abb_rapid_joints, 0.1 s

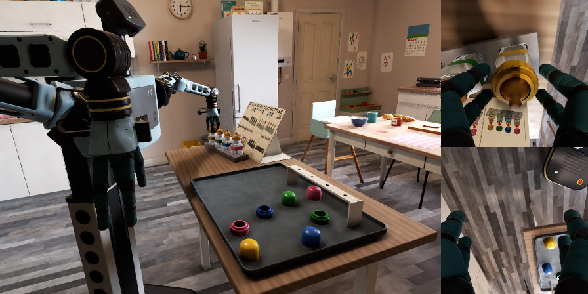R joints 46 124 -38 123 -64 88 80, 291 -448 294, 0 0 -100, -34 94 -1, 112, tips 19 -66 131, 19 66 131, -19 66 131, -19 -66 131. L joints 66 108 -93 58 -69 72 65, 167 757 119, 0 0 -100, -48 88 0, 56, tips 18 36 131, 19 -36 131, -19 -36 131, -19 36 131. Torso joints 732. Base. Camera 527 -804 492, -19 94 -29, 98 19 -5
T_ROB_R: MoveAbsJ [46.3,123.7,-38.3,123.2,-64.3,88.0,79.8], vmax, fine, tool0;
T_ROB_R: g_MoveTo 111.7;
T_ROB_R: Set_thumb [18.6,-65.9,131.1];
T_ROB_R: Set_index [18.6,65.9,131.1];
T_ROB_R: Set_middle [-18.6,65.8,131.2];
T_ROB_R: Set_ring [-18.6,-65.8,131.2];
T_ROB_L: MoveAbsJ [65.9,108.4,-93.4,58.1,-68.9,72.2,65.0], vmax, fine, tool0;
T_ROB_L: g_MoveTo 56.2;
T_ROB_L: Set_thumb [18.1,36.4,131.4];
T_ROB_L: Set_index [18.6,-35.9,130.6];
T_ROB_L: Set_middle [-18.6,-36.4,130.6];
T_ROB_L: Set_ring [-18.6,36.1,131.3];
Set_torso [732.1];
Set_base [0.0,0.0,0.0];

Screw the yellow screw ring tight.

T_ROB_R: Set_thumb [18.6,-65.8,131.2];
T_ROB_R: Set_index [18.6,65.7,131.2];
T_ROB_R: Set_middle [-18.6,65.7,131.2];
T_ROB_R: Set_ring [-18.6,-65.7,131.2];
T_ROB_L: MoveAbsJ [64.4,108.4,-92.7,58.2,-68.0,71.8,79.4], vmax, fine, tool0;
T_ROB_L: g_MoveTo 36.8;
T_ROB_L: Set_thumb [18.1,24.4,131.4];
T_ROB_L: Set_index [18.6,-23.9,131.6];
T_ROB_L: Set_middle [-18.6,-24.4,131.6];
T_ROB_L: Set_ring [-18.6,24.1,131.3];
Set_base [0.1,0.0,0.0];
